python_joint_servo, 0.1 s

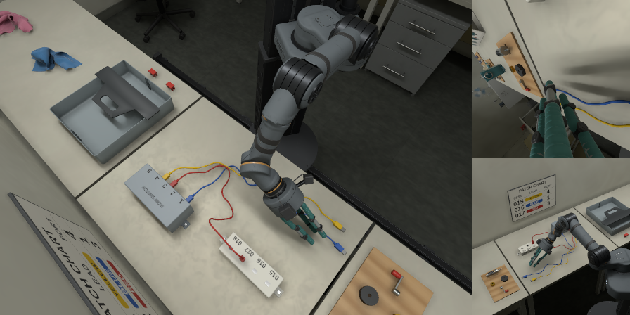R joints -11 64 71 82 48 67 -95, 640 -156 62, 58 50 -64, -24 -65 -72, 32. Torso joints 753. Base. Camera 778 -408 899, -47 8 -88, 21 98 -2
arm.servo_j([-0.198, 1.122, 1.233, 1.434, 0.843, 1.163, -1.654])
arm.gripper.move(0.032)
torso.move(0.753)
base.move(0.000, 0.000, 0.000)

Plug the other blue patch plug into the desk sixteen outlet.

arm.servo_j([-0.230, 1.178, 1.285, 1.478, 0.944, 1.235, -1.708])
